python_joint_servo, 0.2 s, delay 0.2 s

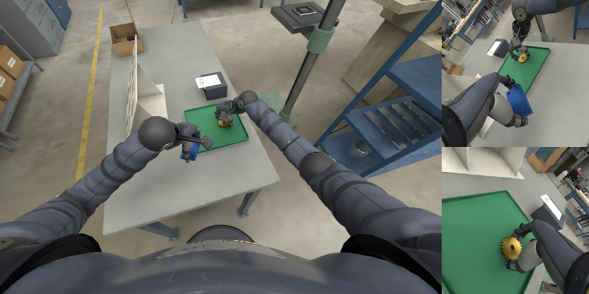R joints 43 9 -45 64 39 -56 -7, 637 -15 818, 0 0 -100, 76 65 0, 49, tips 15 13 124, 24 78 125, 6 76 125, -10 40 60, -21 40 54. L joints 27 29 -44 133 21 -101 45, 416 100 943, -7 1 -100, -98 21 7, 75, tips 15 -3 125, 24 -93 126, 6 -93 126, -10 -42 56, -22 -42 51. Torso joints 744. Base. Head 0 59. Camera 118 0 1440, 52 0 -85, 0 -100 0
right.servo_j([0.754, 0.152, -0.791, 1.120, 0.673, -0.976, -0.120])
right.gripper.move(0.049)
right.move_thumb(0.015, 0.013, 0.124)
right.move_index(0.024, 0.078, 0.125)
right.move_middle(0.006, 0.076, 0.125)
right.move_ring(-0.010, 0.040, 0.060)
right.move_little(-0.021, 0.040, 0.054)
left.servo_j([0.463, 0.512, -0.760, 2.315, 0.372, -1.767, 0.781])
left.gripper.move(0.075)
left.move_thumb(0.015, -0.003, 0.125)
left.move_index(0.024, -0.093, 0.126)
left.move_middle(0.006, -0.093, 0.126)
left.move_ring(-0.010, -0.042, 0.056)
left.move_little(-0.022, -0.042, 0.051)
torso.move(0.744)
base.move(0.000, 0.000, 0.000)
head.move(0.001, 1.023)

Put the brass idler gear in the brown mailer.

right.servo_j([0.760, 0.159, -0.788, 1.144, 0.672, -1.002, -0.109])
right.gripper.move(0.034)
right.move_thumb(0.016, 0.031, 0.121)
right.move_index(0.023, 0.068, 0.124)
right.move_middle(0.006, 0.067, 0.123)
right.move_ring(-0.010, 0.041, 0.057)
right.move_little(-0.021, 0.041, 0.052)
left.servo_j([0.464, 0.511, -0.760, 2.317, 0.372, -1.770, 0.782])
left.gripper.move(0.060)
left.move_thumb(0.016, -0.020, 0.124)
left.move_index(0.023, -0.084, 0.126)
left.move_middle(0.006, -0.083, 0.125)
left.move_ring(-0.010, -0.042, 0.057)
left.move_little(-0.021, -0.041, 0.052)
head.move(0.000, 1.023)
